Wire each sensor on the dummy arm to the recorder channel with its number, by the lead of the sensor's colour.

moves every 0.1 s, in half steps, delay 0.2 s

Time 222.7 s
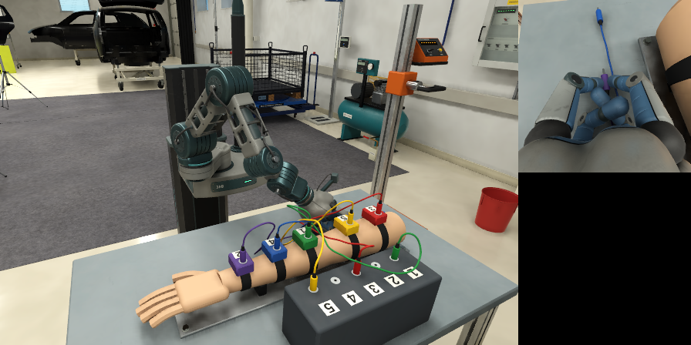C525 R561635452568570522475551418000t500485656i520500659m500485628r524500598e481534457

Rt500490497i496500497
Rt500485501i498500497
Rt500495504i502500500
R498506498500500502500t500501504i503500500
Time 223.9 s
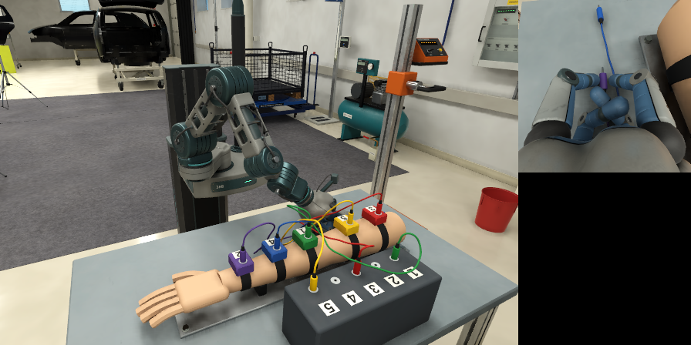C525 R560636452567571522474550417000t500476658i523500657m500484628r524500597e481534457

hold
Rt500509500i492500500
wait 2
R500506500t500505499i493500499
Rt500508498i489500497
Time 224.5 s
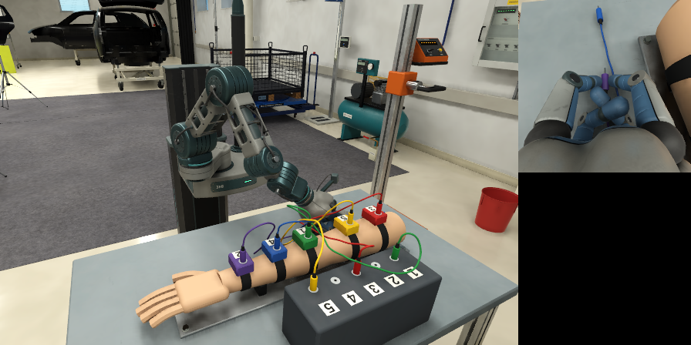C525 R560636452568570522475550417000t500481659i521500659m500484629r524500597e481534457

Rt500510497i488500497
Rt500512495i487500495
Rt500513493i485500493
Rt500513492i483500492
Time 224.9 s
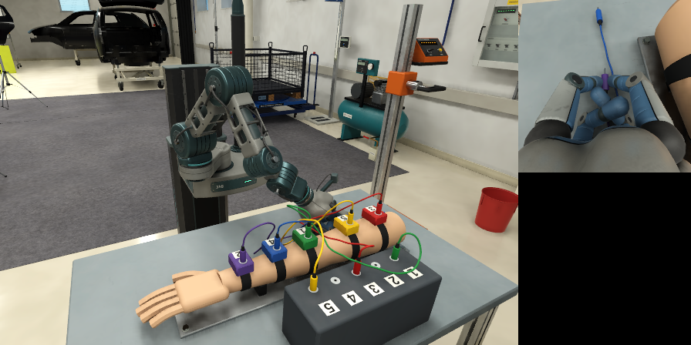C525 R560635452568570522475550417000t500483659i520500660m500485629r524500598e481534457

Rt500513491
Rt500513491i483500492
Rt500513491
hold
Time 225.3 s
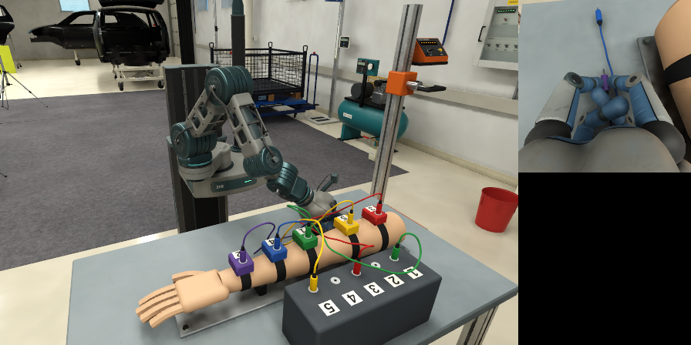C525 R561635452568570522475550417000t500484656i519500659m500484628r524500598e481534457

hold
R500504500
R500500500
hold
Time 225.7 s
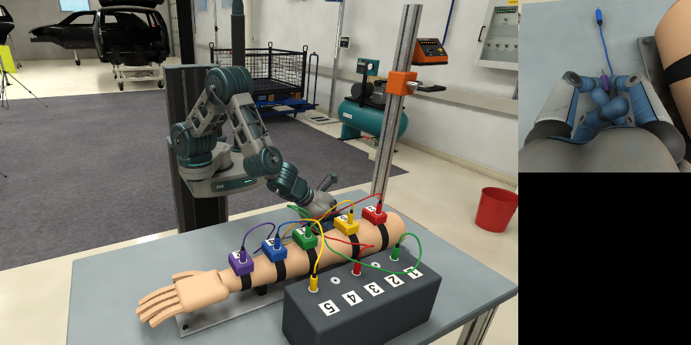C525 R561635452568570522475550417000t500484656i519500659m500484628r524500597e481534457

hold
R500502500
R500500500
R498496498
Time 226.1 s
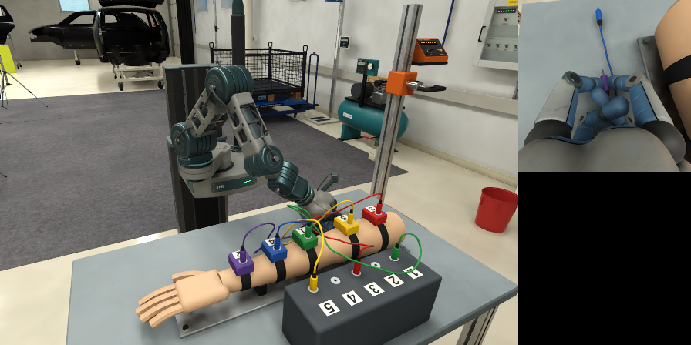C525 R561635452568570522475550417000t500484656i519500659m500484628r524500597e481534457

R496490499
R493478497
R493466495
R490452490498498500500
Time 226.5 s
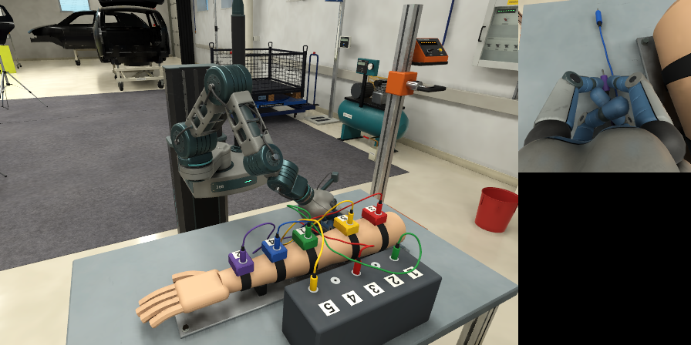C525 R560633451567571522474550417000t500484656i519500659m500484628r524500597e480532458

R485438487493494504500
R481420479485488505500
R482406471477484509500
R481396461468478513500
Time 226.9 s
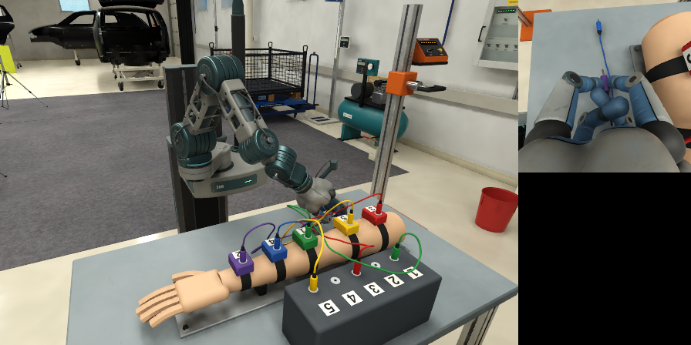C525 R557620448565573521477545414000t500484656i519500659m500484628r524500597e473526463

R483390450461472517500
R487392441457468517500
R492398432457468517500
R496406425455468518500
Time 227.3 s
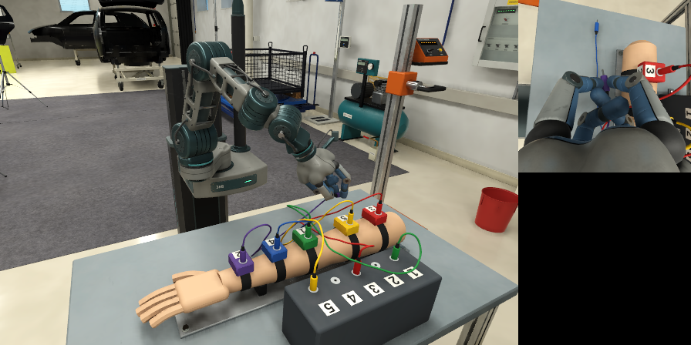C525 R553599438554583511491519402000t500484656i519500659m500484628r524500597e467519471

R499416420453468518500e519506494
R503428418453468518500
R504440415455468518500
R510452414455468518500
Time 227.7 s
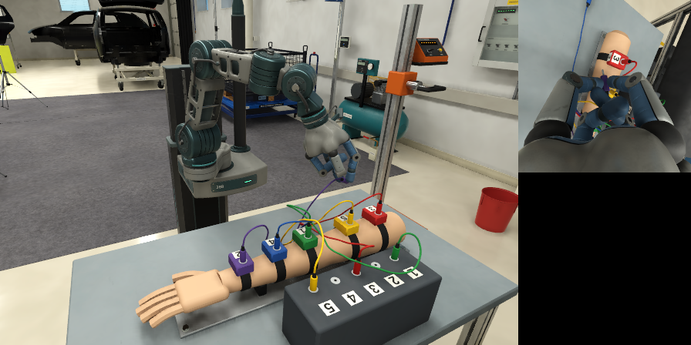C525 R551581422542590494513487402000t500484656i519500659m500484628r524500597e470520471

R512462414453468518500
R512476414451468519500
R515488415451468519500
R515504419451468519500
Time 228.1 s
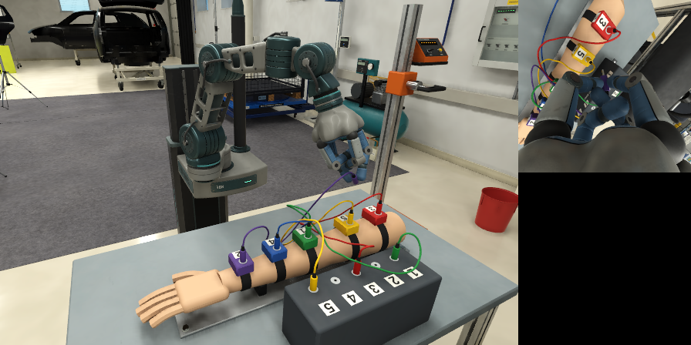C525 R553573403535590473538461416000t500484656i518500659m500484628r524500597e477521469

R516516423451468519500
R515530427451468519500
R514542434453468518500
R515554444456472515500
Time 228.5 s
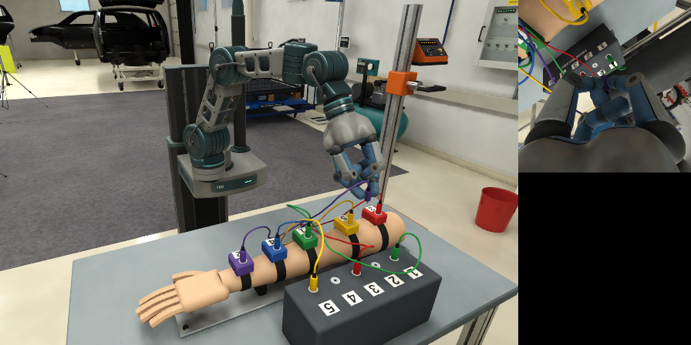C525 R556575387532582453561444444000t500484656i518500659m500484628r524500597e484523468

R513560456464476512500
R511560467475484509500
R510554478485490505500
R505542485
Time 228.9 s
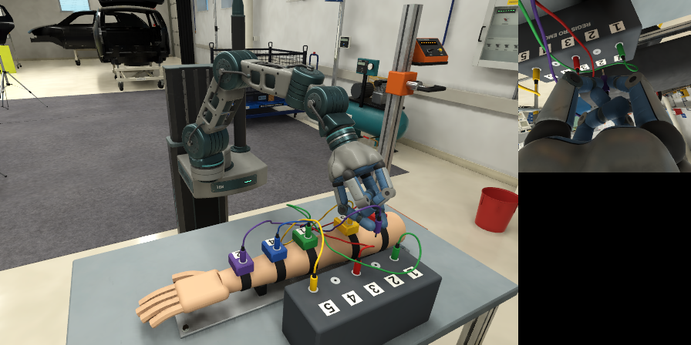C525 R558586377534572439574440470000t500484656i518500659m500484628r524500597e486526466

R502528491
R501518496
hold
R500504500
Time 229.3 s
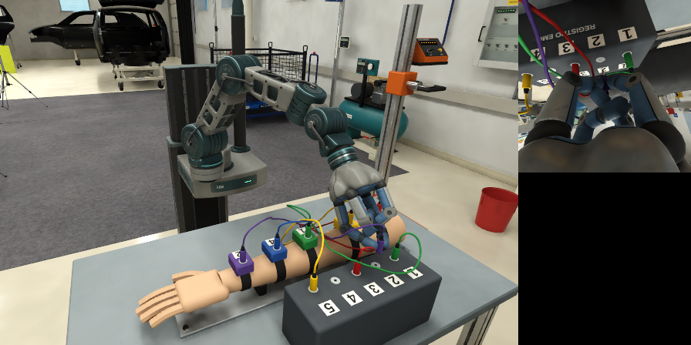C525 R559593374535570438575439473000t500484656i518500659m500484628r524500597e488528464

hold
hold
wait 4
R502506500500500502500
R502512500499500504500
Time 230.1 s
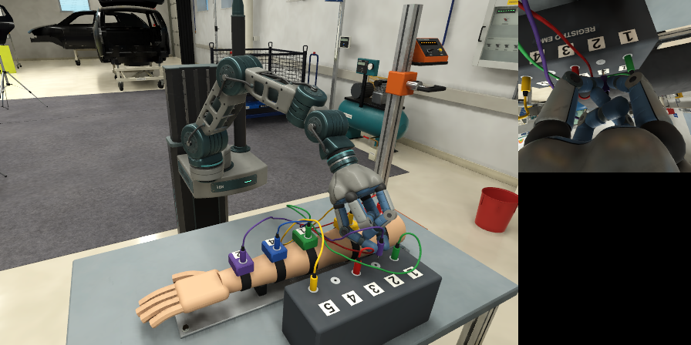C525 R559593374535570438575439473000t500484656i518500659m500484628r524500597e488528464

R500514500499500504500
R498514500499500504500
R498510500
R500510500
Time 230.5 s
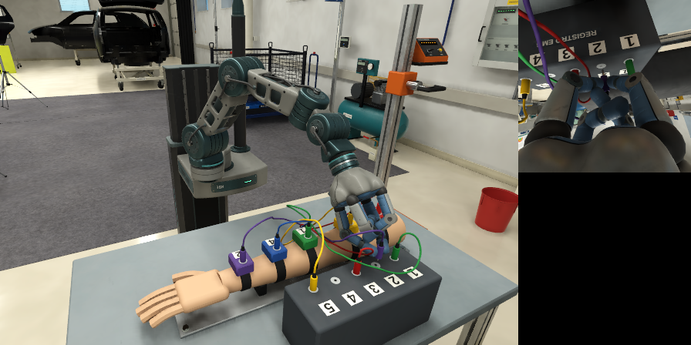C525 R559596374533571437577441474000t500484656i518500659m500484628r524500597e489529463

R500508500
R500508500
R500506500
R500508498
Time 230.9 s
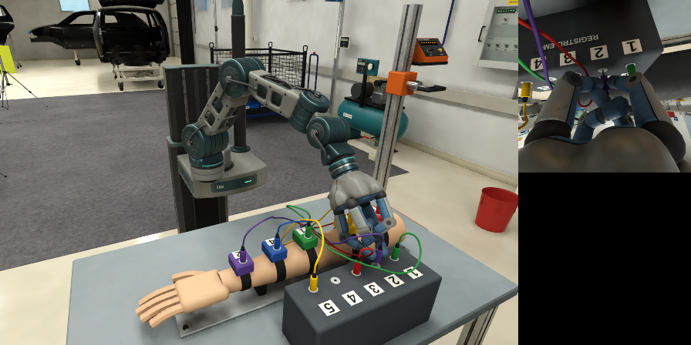C525 R559597374532571437577442474000t500484656i518500659m500484628r524500597e490529463

hold
hold
hold
R500504502500508500500
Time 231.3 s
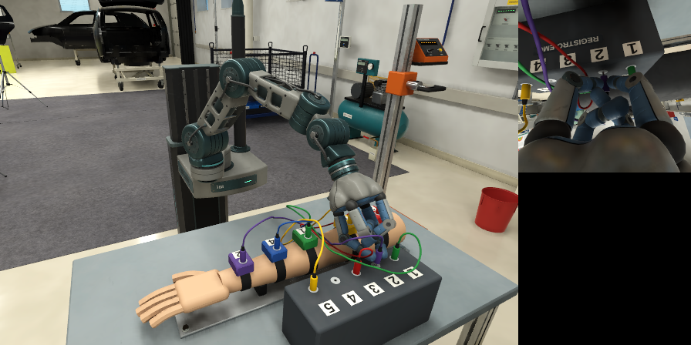C525 R559598374532571437577442474000t500484655i518500659m500484628r524500597e490529463

R500506502500510500500
R502508500500496500500
R501506496500482500500t500500503i496500497
R499506496500488500500t500501504i493500496
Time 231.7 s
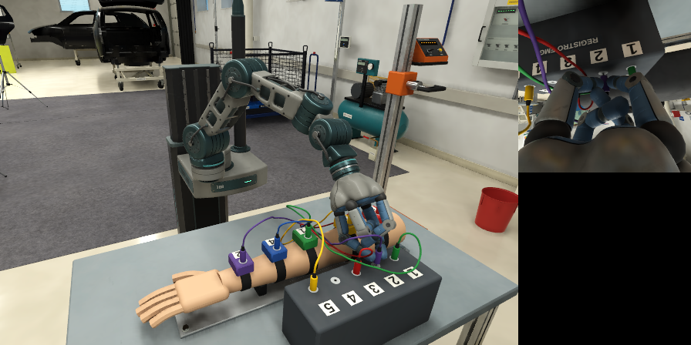C525 R559599374531571437576442472000t500484655i518500659m500484628r524500597e491530463

R500506500500504500500t500505503i492500495
Rt500505502i489500494
Rt500506499i487500493
Rt500506496i485500493
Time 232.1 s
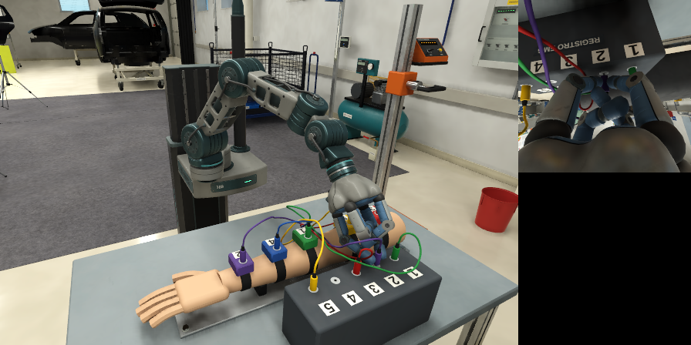C525 R559599374533571437577441474000t500483661i519500658m500485630r524500598e490529463

hold
hold
Rt500488499i508500500
Rt500490497i507500499
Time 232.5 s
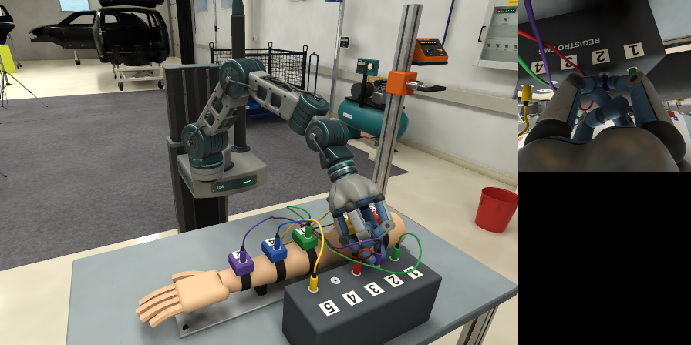C525 R559599374532571437577441474000t500483659i518500658m500485630r524500598e490530463

Rt500490497i507500499
Rt500491499i505500500
Rt500491503i501500501
Rt500495505i499500501
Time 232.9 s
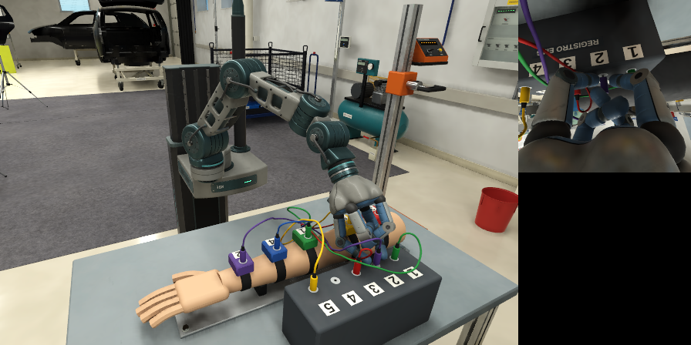C525 R559600374533571437577441474000t500473656i525500657m500484629r524500598e490530463

Rt500501504
Rt500505503i498500500
Rt500504503
Rt500501503
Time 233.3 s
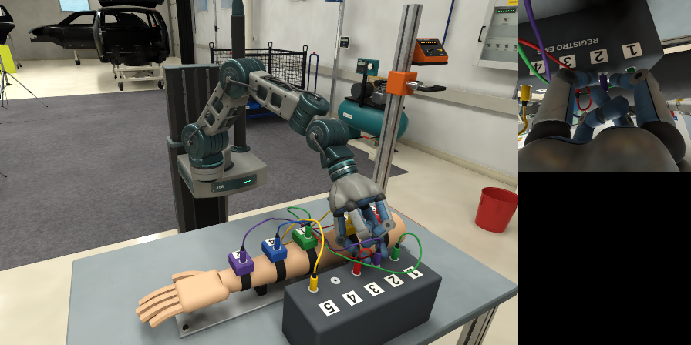C525 R559599374533571437577441474000t500474660i524500658m500484629r524500598e490530463

Rt500496502
Rt500491499
Rt500490497
R500498498499502504500t500490497
R502490498496502509500t500490496
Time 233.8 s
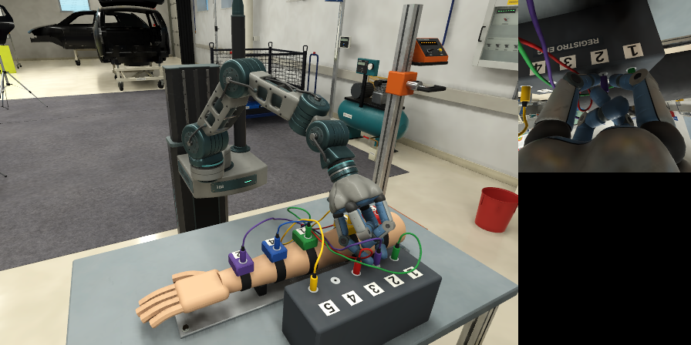C525 R559599374533571437577441474000t500475660i523500658m500484629r524500598e490530463

R503482497495500513500t500492498
R503476495495500513500t500501500
R501478496494500511500t500508502
R504486499496500509500t500510501i501500500
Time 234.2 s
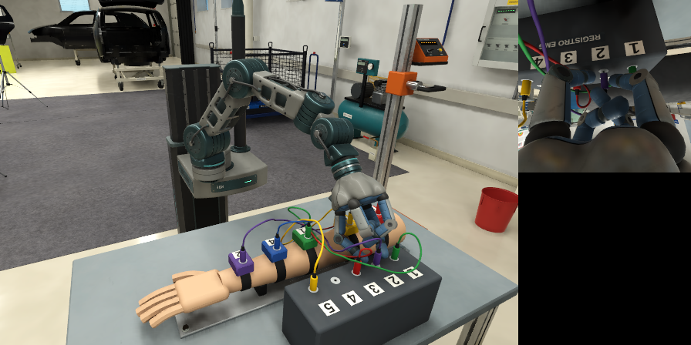C525 R559597374527571435581446475001t500464656i523500658m500484629r524500598e493530464

R502492500497500507500t500508500
hold
hold
Rt500501500
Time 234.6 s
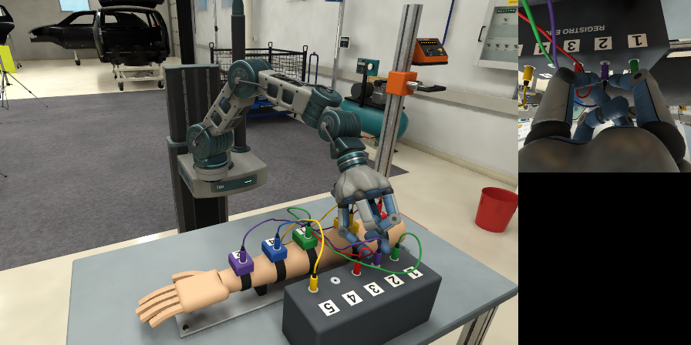C525 R560594373524571434584450477000t500474658i524500658m500484629r524500598e495530464

hold
Rt500511500i493500500
Rt500512501
Rt500513499i493500500
Rt500513497i492500500
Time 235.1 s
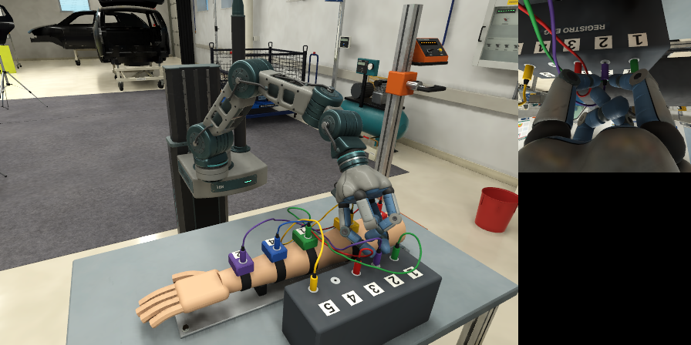C525 R560594373523571434584450477000t500482658i520500658m500484629r524500598e495530464

Rt500517495
Rt500517494i493500500
Rt500510496i491500498
Rt500515491i490500497
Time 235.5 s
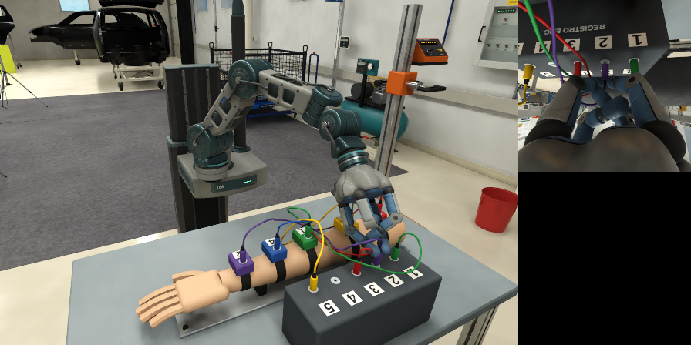C525 R560594373524571434584450477000t500486660i517500660m500487631r524500598e495530465

Rt500518489i491500497
Rt500520487
Rt500523485
Rt500526482
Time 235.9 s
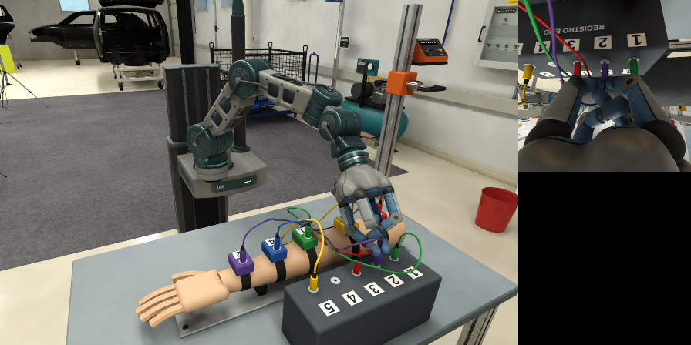C525 R560594374524571434584450477000t500487659i516500660m500487630r524500598e495530465

Rt500527482
hold
R498504498
R498508498
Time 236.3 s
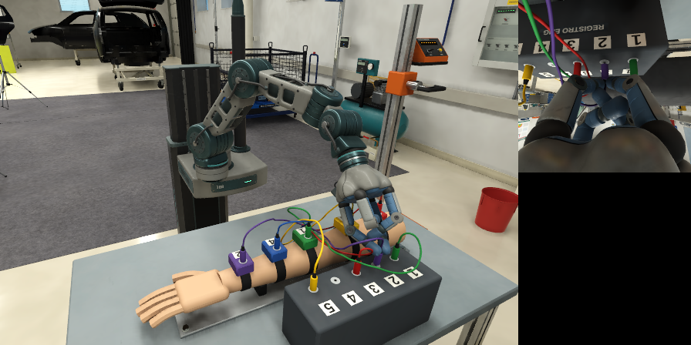C525 R560594373524571434583450477000t500488658i516500660m500488630r524500598e495530464

R500512500
R500520500
R500526500t500508498
R498532500
R500538500t500512496
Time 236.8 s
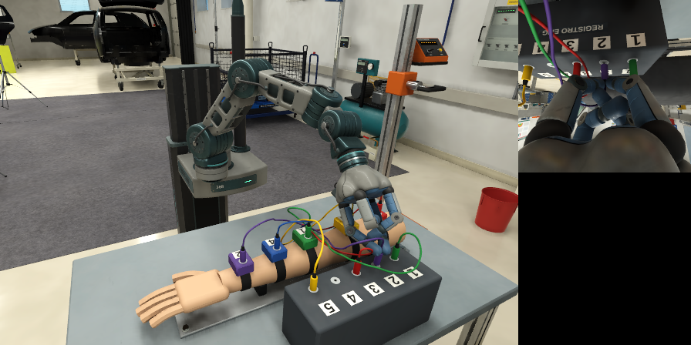C525 R560594374524570433583449477000t500488657i515500660m500488630r524500598e495530464

R502540500t500516493
R502544498t500521489
R502548498t500524486
R502552498
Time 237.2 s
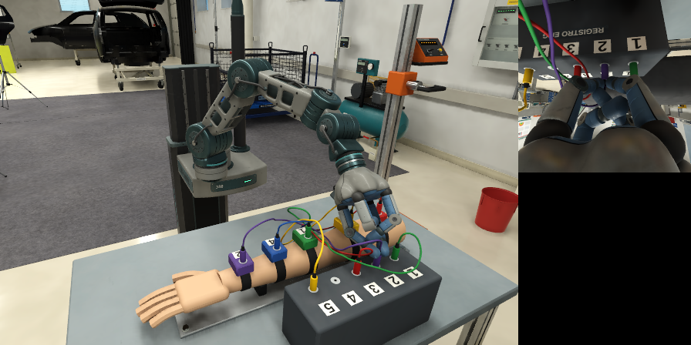C525 R560595374525569432582448477000t500488659i515500660m500488631r524500598e495530464

hold
Rt500506496
R503552497t500509494
R503546497t500511492
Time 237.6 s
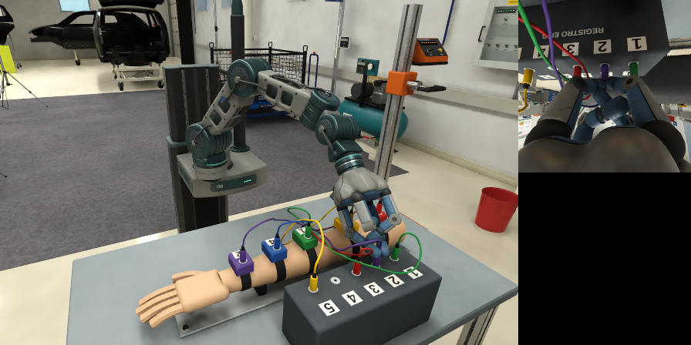C525 R559595374525568432582448478000t500489658i515500660m500489631r524500598e495530464

R502532498t500515491
R502520498t500518490
R502506498t500520490
R502498498
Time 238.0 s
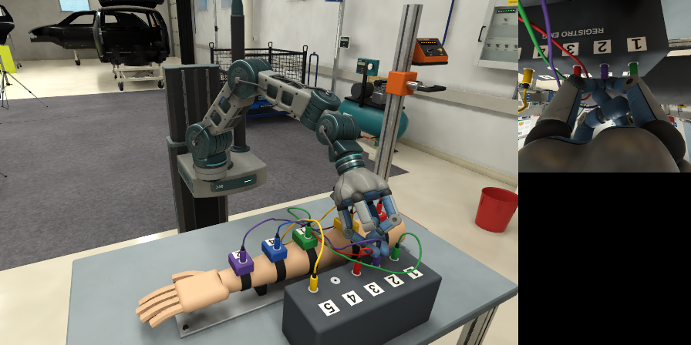C525 R560595374524570432583449477000t500488657i515500659m500488629r524500598e495530465

R502494500t500507498
R502492500t500511496
Rt500515493
Rt500521489
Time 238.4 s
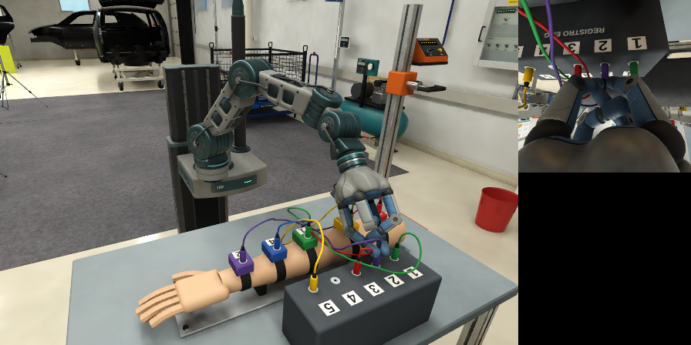C525 R560595374523571434584450476000t500486659i516500661m500487630r524500598e495530465

Rt500525485
hold
Rt500512493
Rt500507496
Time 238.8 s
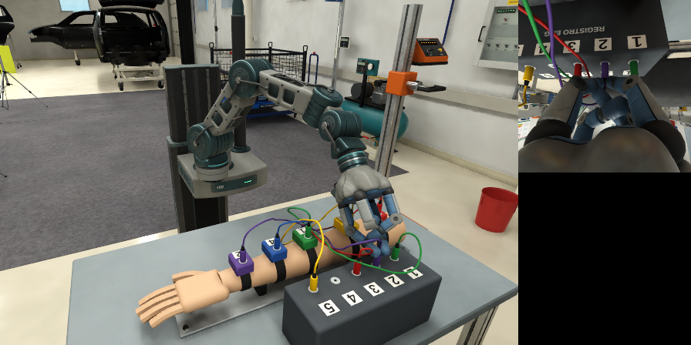C525 R560594374523571434584451476000t500487659i516500661m500488631r524500598e495530465

R500496502t500505497
R500494502t500508496
R500496502t500515493i492500497
Rt500521489
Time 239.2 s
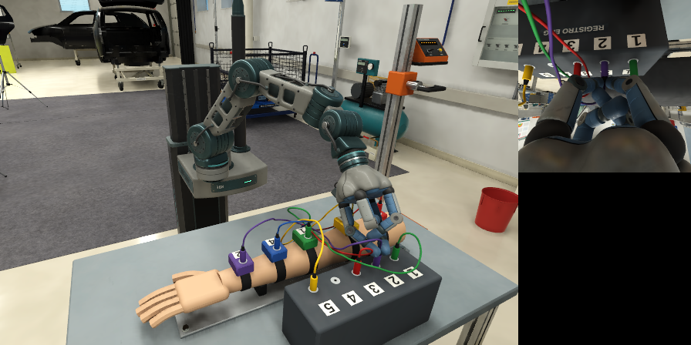C525 R560594374523571433584450477000t500485660i514500660m500486630r524500598e495530465

Rt500526485i492500498
Rt500515492
Rt500498497i507500500
Rt500490498i507500500
Rt500490498i507500500
Rt500489500i507500500
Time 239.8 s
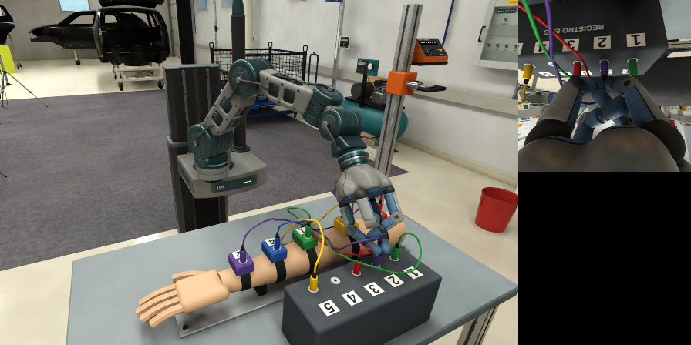C525 R560593374524571433583450477000t500483658i516500660m500485629r524500598e495530465

Ri507500499
Rt500495500i507500499
Rt500498500i507500499
Ri505500498
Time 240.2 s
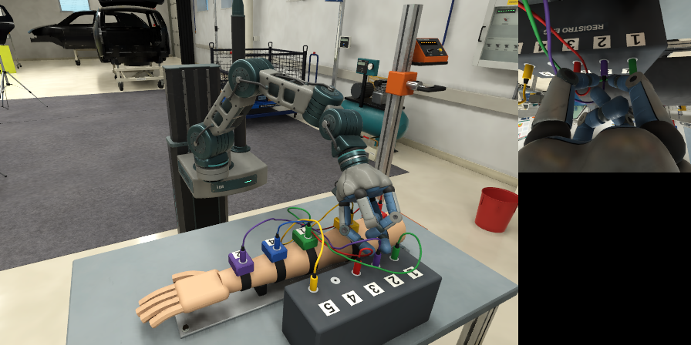C525 R560594374523571433584450477000t500473658i523500660m500484629r524500598e495530465

Ri502500498
hold
hold
hold
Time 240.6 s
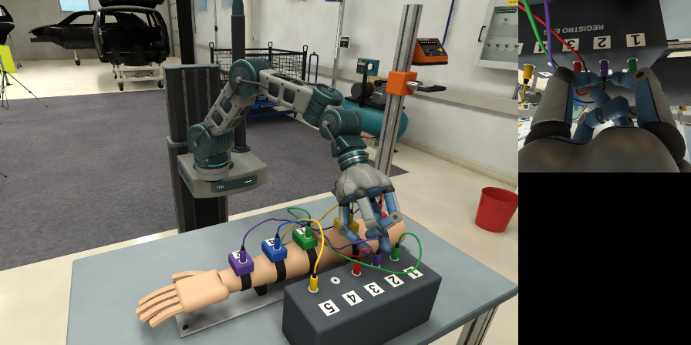C525 R560594374523571434584450477000t500472657i528500657m500484629r524500598e495530465

hold
R500502500
R500502498
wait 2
R498500500
hold
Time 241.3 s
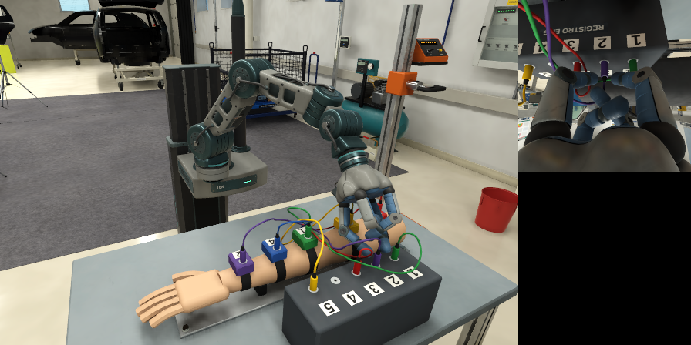C525 R560594374523571434584450477000t500472657i528500657m500484629r524500598e496530465

R500498502
R498490509e493500504
R498480519
R495468532503504497500
R498462549509508496500
R506460564521514491500
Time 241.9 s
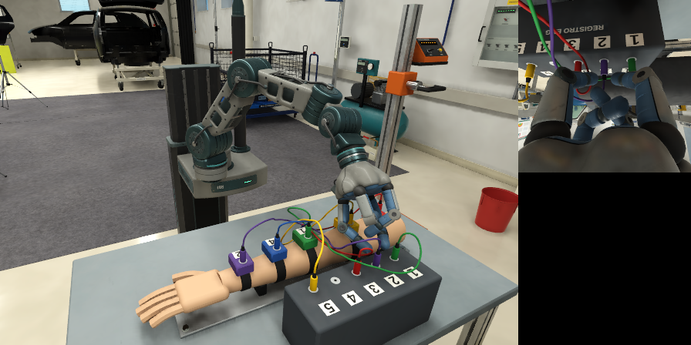C525 R559591376524571434583450476000t500472657i528500657m500484629r524500598e493528467

R512466573534522489500
R518478582542530485500
R526488591545534482500
R531498598547534482500
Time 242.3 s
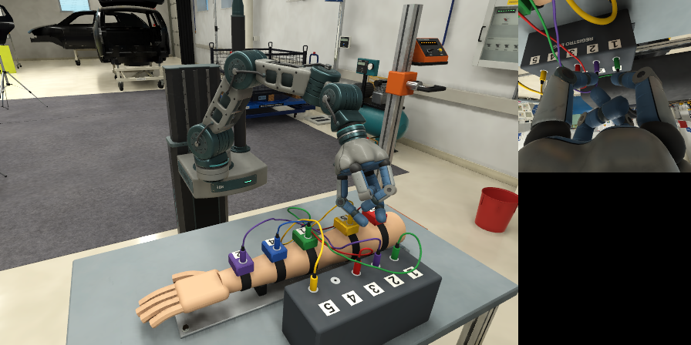C525 R561584390522580444576450458000t500472657i528500657m500484629r524500598e493525472

R536506601549534481500
R541518606549534481500
R541526608549534481500
R541536606549532481500
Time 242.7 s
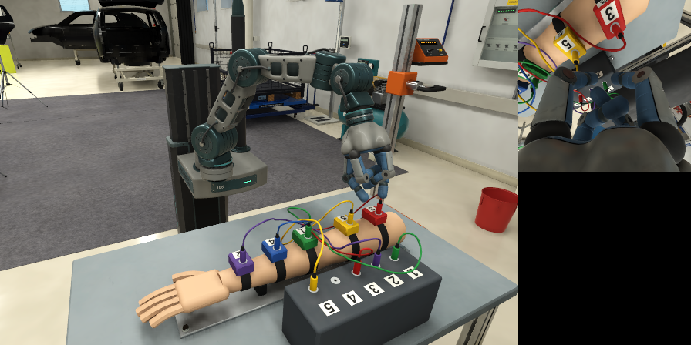C525 R568584411523592467555460427000t500472657i528500657m500484629r524500598e495524474

R543544603549532481500
R544552601551532481500
R544558599551532481500
R540564592551534481500
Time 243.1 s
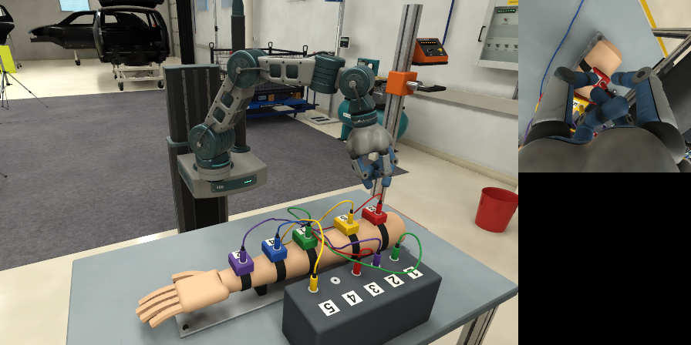C525 R579593436532595495528486405000t500472657i528500657m500484629r524500598e494525472

R539568586551534479500
R536572574551534479500e506524478
R532576565549532479500
R523572550545530482500
